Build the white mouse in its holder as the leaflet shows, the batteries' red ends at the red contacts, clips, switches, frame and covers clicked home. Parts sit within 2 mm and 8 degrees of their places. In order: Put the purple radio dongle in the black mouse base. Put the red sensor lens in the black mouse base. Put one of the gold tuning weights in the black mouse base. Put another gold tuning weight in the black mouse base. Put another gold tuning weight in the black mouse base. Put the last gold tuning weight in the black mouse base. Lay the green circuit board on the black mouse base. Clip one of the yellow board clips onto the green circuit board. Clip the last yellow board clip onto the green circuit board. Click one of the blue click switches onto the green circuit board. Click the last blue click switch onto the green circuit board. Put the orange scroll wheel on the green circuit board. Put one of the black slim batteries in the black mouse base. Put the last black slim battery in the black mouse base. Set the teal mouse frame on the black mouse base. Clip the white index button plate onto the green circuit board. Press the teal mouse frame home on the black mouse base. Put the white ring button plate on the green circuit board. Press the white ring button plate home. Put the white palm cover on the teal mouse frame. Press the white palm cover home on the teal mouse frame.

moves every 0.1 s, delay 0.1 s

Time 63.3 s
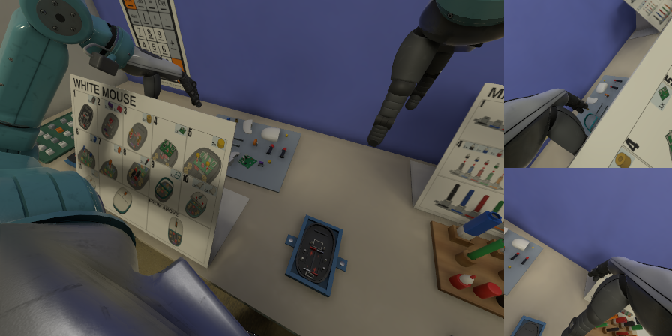C547 R546538307500600500566500575096t515488623i521606624m504606625e583500239 L458563350500600500434500425096t515512623i521394624m504394625e393562308 E542547

hold
L502498504
L505494511
L509491517
L511489520
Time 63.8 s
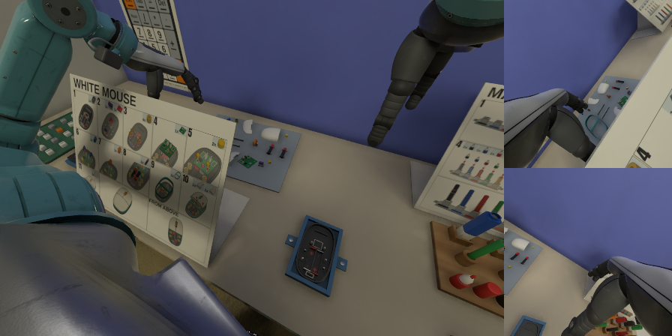C547 R546538307500600500566500575096t515488623i521606624m504606625e583500239 L459561353500600500434500425096t515512623i521394624m504394625e394560310 E542547

L510489519
L508490516
L505494510
L502497505
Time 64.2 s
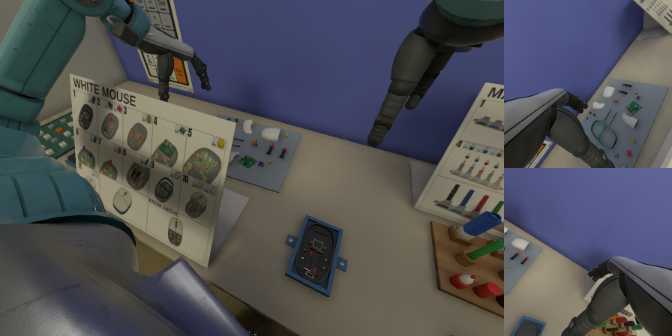C547 R546538307500600500566500575096t515488623i521606624m504606625e583500239 L463557361500600500434499425096t515512623i521394624m504394625e396552316 E542547

L500499501
hold
hold
R500498500 L500498500
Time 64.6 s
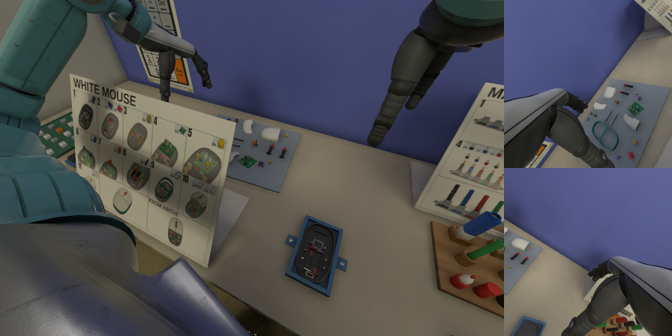C547 R546538307500600500566500575096t515488623i521606624m504606625e583500239 L463556361500600500434500425096t515512623i521394624m504394625e396551316 E542547

R499492499e498493498 L499492499e501496500
R499484499e497486497 L499485499e501490500
R498478498e495480495 L499479499501500499500e500481499
R499474499e494478495 L500475499e500477501
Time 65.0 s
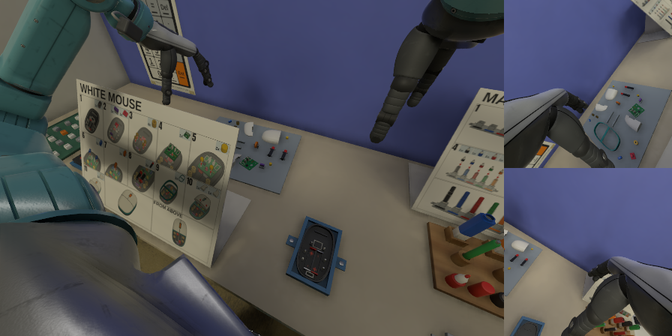C547 R547537309500600500566500575096t515488623i521606624m504606625e584502240 L465556363500600500434500425096t515512623i521394624m504394625e398554318 E542547

R500474500e494478495 L500474500e501475502
R500477500501500500500e495479495 L500476501e500475500
R500480500e496481496 L500479500e499477499
R501480500e496481496 L500480500e499478499
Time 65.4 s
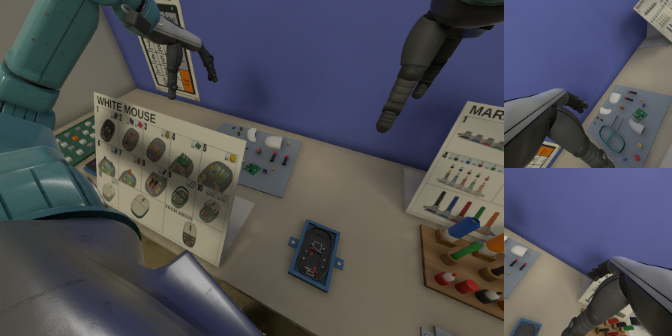C547 R550536311500600501566499575096t515488623i521606624m504606625e584501241 L467554366501600501434501425096t515512623i521394624m504394625e400552321 E542547

R501482500e496481497 L500482500e498479498
R500481500e495481497 L500481500e498477498
R500482500e496482497 L500481500e499478499
R500483501e496483498 L500483500e499480499
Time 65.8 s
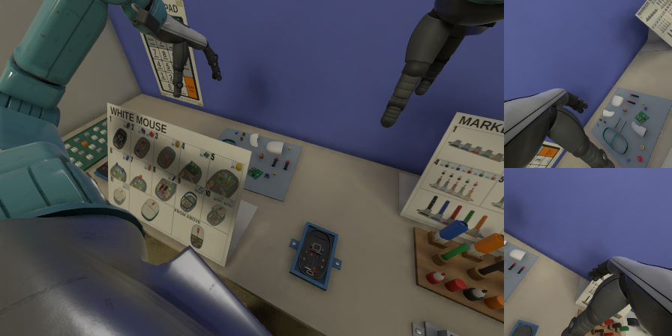C547 R552535314500600501566499575096t515488623i521606624m504606625e585502242 L469554368501600501434501425096t515512623i521394624m504394625e402551323 E542547

R501483501e496483498 L501483501e499480499
R500484500e497484498 L501484501e499480499
R501484500e497484498 L500484500e500481499
R501487501499500500500e498485499 L500487500500500501500e500485499
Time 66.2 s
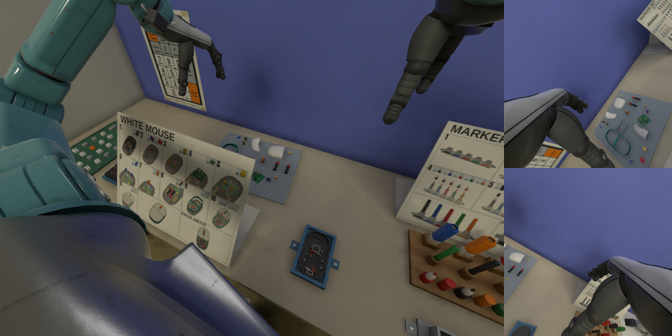C547 R554536316500600501566499575096t515488623i521606624m504606625e585502242 L471555370501600501434501425096t515512623i521394624m504394625e403550324 E542547

R501494501e499489500 L501493501e501491500
hold
hold
L500500500
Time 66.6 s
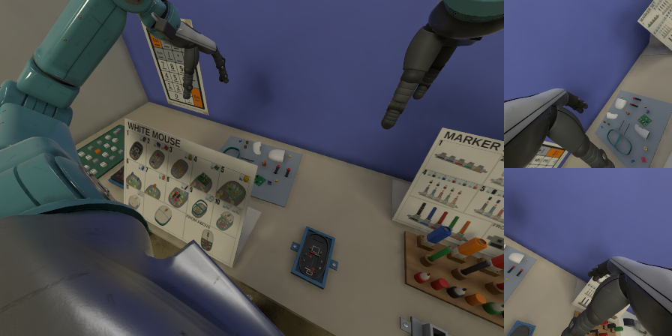C547 R556539318500600499566500575096t515488623i521606624m504606625e586503244 L473558372500600501434500425096t515512623i521394624m504394625e405551325 E542547

hold
hold
R499500500500500501500
R496502501500499503500
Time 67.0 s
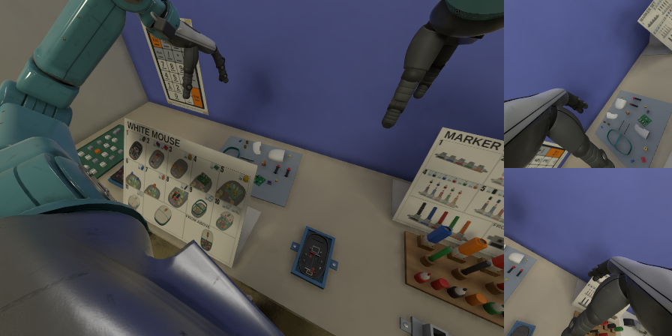C547 R555539318500600500566500575096t515488623i521606624m504606625e586503243 L473558372500600501434500425096t515512623i521394624m504394625e405551325 E542547

R491505501500499507500
R484508500500499512500
R477510500500498518500
R471510500499497523500e510516502
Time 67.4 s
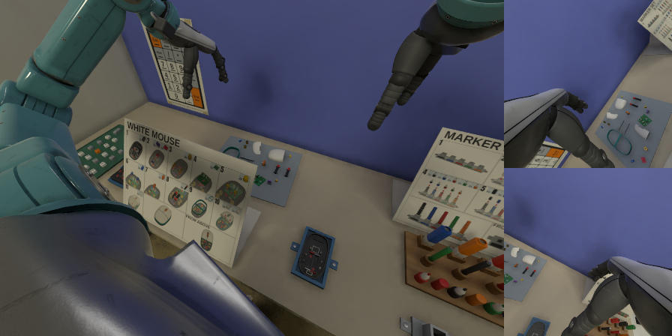C547 R550542318487599499564509576096t515488623i521606624m504606625e587505244 L473558372500600501434500425096t515512623i521394624m504394625e405551325 E542547

R465508499498498528500e510517502
R460504497497499534500e512523503
R457497495496500539500e514527502
R457489493495501543500e514530502
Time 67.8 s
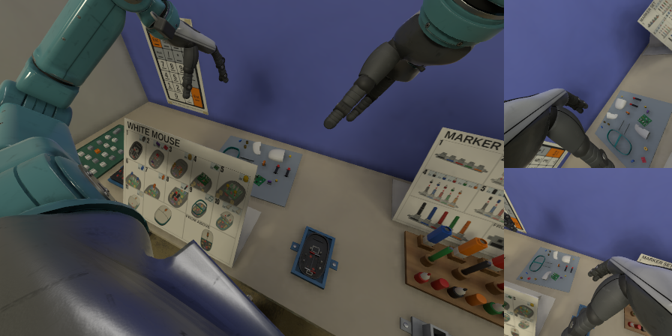C547 R532544317445583495551538577096t515488623i521606624m504606625e591513246 L473557372500600501434500425096t515512623i521394624m504394625e405551325 E542547

R460478492493503548500e515535500
R467465492490505552500e516540498
R478454493487506556500e513544499
R495445496483507560500e513548495
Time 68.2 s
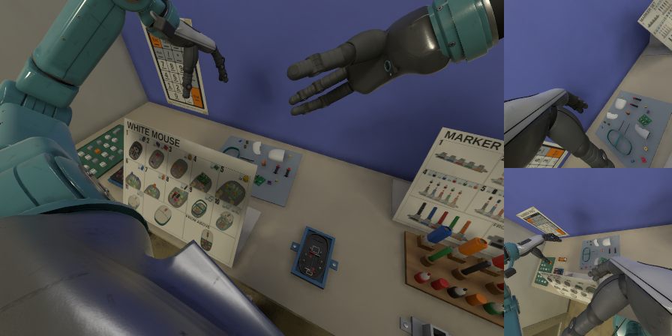C547 R515530313404526493514572568096t515488623i521606624m504606625e597527246 L473557372500600501434500425096t515512623i521394624m504394625e405551325 E542547

R516439500480507563500e512551491
R539438504477507565500e510552488
R563445508473507567500e507554485
R586458513470505569500e504556481
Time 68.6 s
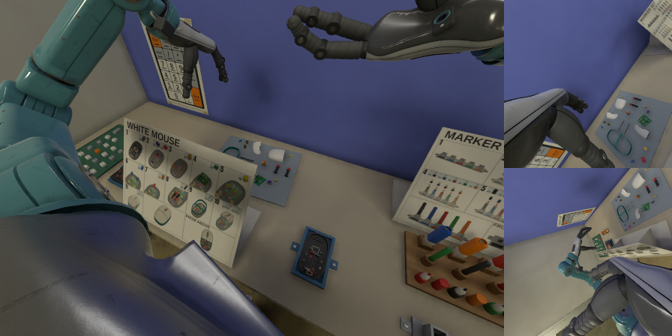C547 R525501314422439510448573545096t515488623i521606624m504606625e602547243 L473557372500600501434500425096t515512623i521394624m504394625e405551325 E542547

R600476515469503570500e500554479
R598497518470500568500e497547480
R582515520470497562500e495537483
R564531522469495555500e495529486
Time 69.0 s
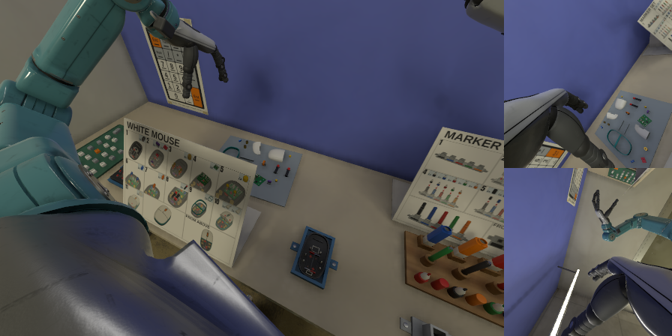C547 R568492323504413550404510525096t515488623i521606624m504606625e603568234 L473557372500600501434500425096t515512623i521394624m504394625e404551325 E542547

R550546523468494551500
R542560522466495548500e495522486
R537573516464496545500e496522484
R534583505463497542500e497522479
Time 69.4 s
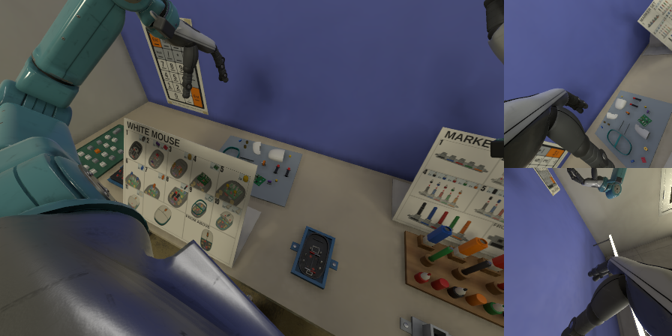C547 R591516334546468583416453528096t515488623i521606624m504606625e601579228 L473557372500600501434500425096t515512623i521394624m504394625e405551325 E542547

R536588490463499539500e500521473
R543588470463501536500e503519463
R553586447465505534500e505518451
R558577427468508530500e506513442
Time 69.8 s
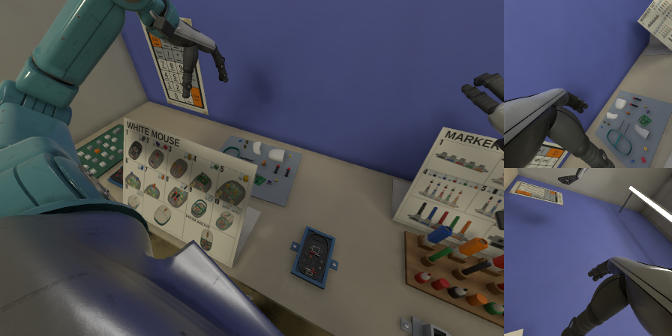C547 R608556326543542580449438559096t515488623i521606624m504606625e602588216 L473557372500600500434500425096t515512623i521394624m504394625e405551325 E542547

R553563416472508526500e506507439
R541548413475507522500e505500441
R528535415477506519500e503494445
R516524419478504516500e502489450
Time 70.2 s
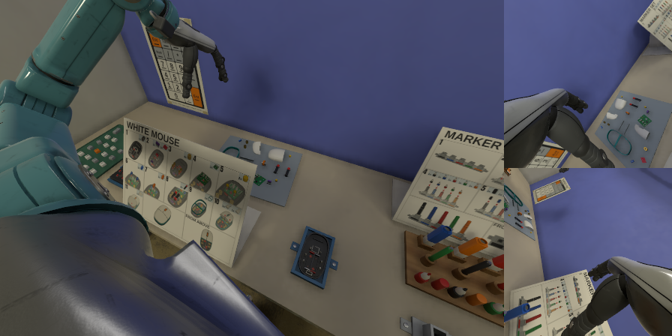C547 R628583290527582551477454586096t515488623i521606624m504606625e604592190 L472557372500600500434500425096t515512623i521394624m504394625e404551325 E542547

R508515425480502513500e502485455
R502507432482500511500e501483461
R497501440483499509500e501482466
R494498447484499507500e501481471
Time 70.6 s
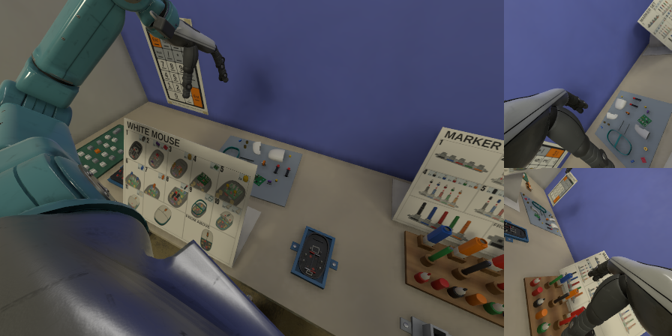C547 R630589257511596526485476596096t515488623i521606624m504606625e604587170 L473557372500600501434500425096t515512623i521394624m504394625e405551325 E542547

R493495455486498506500
R492493463488498505500
R493494470490498504500
R494495477492498503500
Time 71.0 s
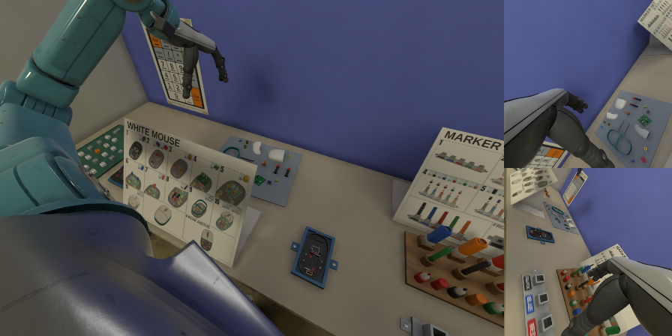C547 R626588238502600507484493598096t515488623i521606624m504606625e604579159 L473557372500600501434500425096t515512623i521394624m504394625e405551325 E542547

R496495484495498502500
R498496490497499501500
R499499496
R500500499499500500500
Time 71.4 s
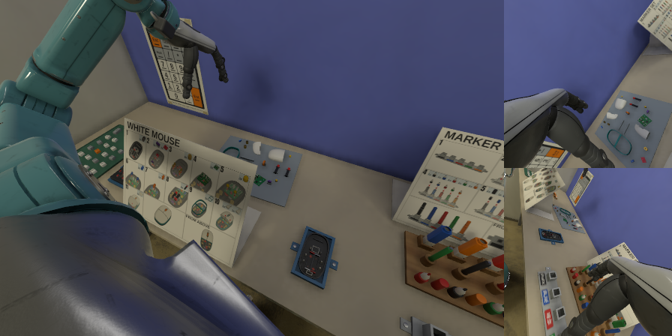C547 R624586232500600501482499598096t515488623i521606624m504606625e604576156 L473557372500600501434500425096t515512623i521394624m504394625e405551325 E542547

hold
hold
hold
B500501503
B501503510
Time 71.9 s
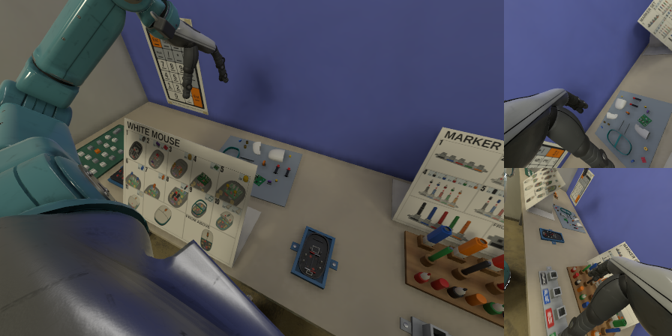C547 R624586231500600500482500598096t515488623i521606624m504606625e604576155 L473557372500600501434500425096t515512623i521394624m504394625e405551325 E542547

B503506520
B505510530
B505513538
B506515546
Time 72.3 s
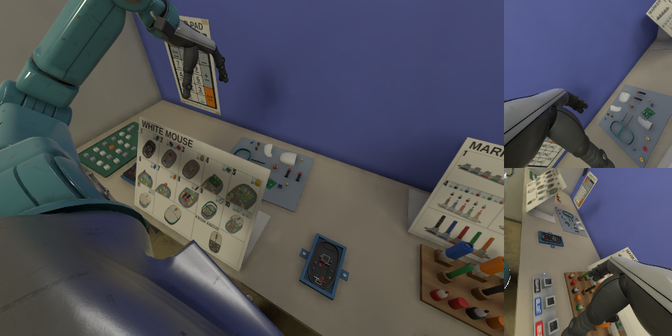C547 R624586231500600500482500598096t515488623i521606624m504606625e603576153 L472557372500600501434500425096t515512623i521394624m504394625e406551326 E542547

B507517553
B508520560
L500500501499500500500 B508522566
B509523570
